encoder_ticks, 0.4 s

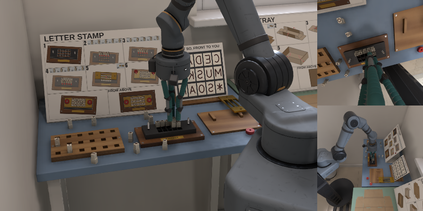R joints 48 -26 26 120 -13 38 -9, 460 -247 69, 1 -4 -100, -35 -94 3, 14. Torso joints 696. Base. Camera -56 813 658, 43 -80 -43, -89 -46 -2
2593,1757,2338,3418,1902,2480,1946,14,696,0,0,2048

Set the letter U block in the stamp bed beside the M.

2593,1758,2354,3422,1909,2458,1952,0,696,0,0,2048
